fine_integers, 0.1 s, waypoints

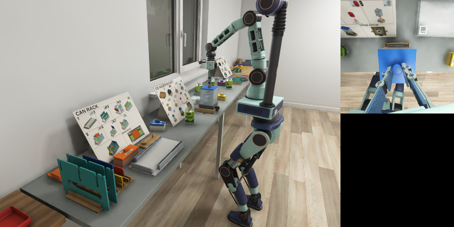R 414 -37 223, -1 0 -100, 43 -90 -1, 28. Base. Camera -420 1472 620, 59 -72 -35, -78 -63 -2
41389,-3658,22326,-30594,-6979,161,2802,0,0,0

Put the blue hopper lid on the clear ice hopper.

41392,-3674,21905,-30570,-6975,14,0,18,-29,-1
